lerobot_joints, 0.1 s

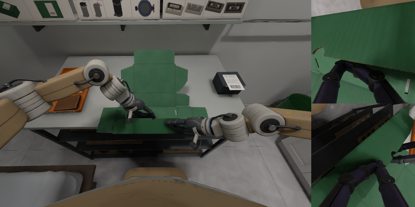R joints 58 49 -90 128 -27 -30 71, 326 -78 816, 32 66 -68, 30 62 73, 0, tips 0 18 141, 0 31 158. L joints 67 19 -74 89 -72 -14 58, 392 43 790, 3 -43 -90, 3 90 -43, 0, tips 0 -25 137, 0 -32 157. Torso joints 452. Base. Head 0 54. Camera 97 -1 1311, 58 0 -81, 0 -100 0
{"right_j1.pos": 58.3, "right_j2.pos": 49.4, "right_j3.pos": -90.0, "right_j4.pos": 128.4, "right_j5.pos": -27.1, "right_j6.pos": -30.4, "right_j7.pos": 71.4, "right_grip.pos": 0, "right_thumb_x.pos": 0.0, "right_thumb_y.pos": 18.1, "right_thumb_z.pos": 141.0, "right_index_x.pos": 0.0, "right_index_y.pos": 30.8, "right_index_z.pos": 157.9, "left_j1.pos": 67.1, "left_j2.pos": 19.1, "left_j3.pos": -74.1, "left_j4.pos": 88.6, "left_j5.pos": -71.9, "left_j6.pos": -13.6, "left_j7.pos": 58.2, "left_grip.pos": 0, "left_thumb_x.pos": 0.0, "left_thumb_y.pos": -24.9, "left_thumb_z.pos": 137.1, "left_index_x.pos": 0.0, "left_index_y.pos": -32.4, "left_index_z.pos": 156.6, "t1.pos": 451.9, "forward.pos": 0.0, "left.pos": 0.0, "turn_left.pos": 0.0, "pan.pos": -0.1, "tilt.pos": 54.1}

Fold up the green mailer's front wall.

{"right_j1.pos": 58.6, "right_j2.pos": 49.2, "right_j3.pos": -89.9, "right_j4.pos": 127.8, "right_j5.pos": -27.7, "right_j6.pos": -30.1, "right_j7.pos": 72.0, "right_grip.pos": 0, "right_thumb_x.pos": 0.0, "right_thumb_y.pos": 31.7, "right_thumb_z.pos": 130.9, "right_index_x.pos": 0.0, "right_index_y.pos": 19.7, "right_index_z.pos": 156.4, "left_j1.pos": 67.0, "left_j2.pos": 18.3, "left_j3.pos": -75.1, "left_j4.pos": 87.6, "left_j5.pos": -72.4, "left_j6.pos": -14.3, "left_j7.pos": 58.2, "left_grip.pos": 0, "left_thumb_x.pos": 0.0, "left_thumb_y.pos": -31.9, "left_thumb_z.pos": 131.1, "left_index_x.pos": 0.0, "left_index_y.pos": 1.4, "left_index_z.pos": 149.3, "t1.pos": 451.4, "forward.pos": 0.0, "left.pos": 0.1, "turn_left.pos": 0.0, "pan.pos": -0.1, "tilt.pos": 54.1}
